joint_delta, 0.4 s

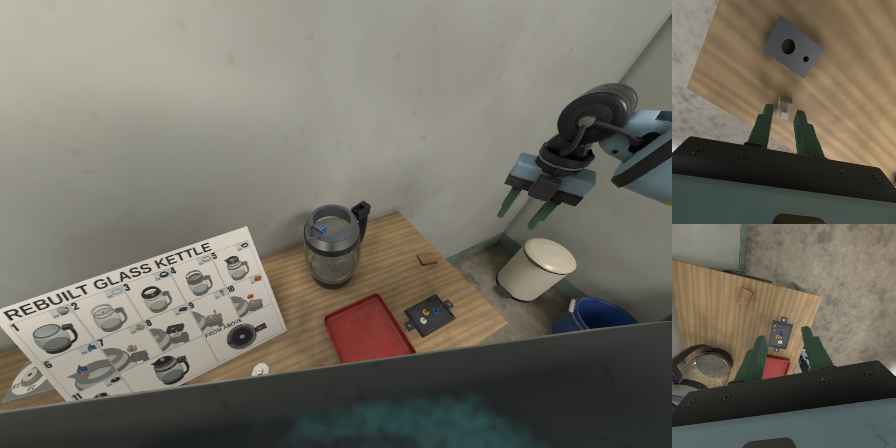R joints 95 74 -77 106 -89 101 -103, 397 -431 301, -1 -1 -100, -71 -71 1, 46. L joints 115 129 -129 60 93 -63 -23, -89 790 37, -1 0 -100, 68 -73 -1, 28. Torso joints 514. Base. Camera 96 -10 640, 69 -8 -72, -12 -99 0

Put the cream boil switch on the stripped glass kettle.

L501500499500500500500474 B500500500
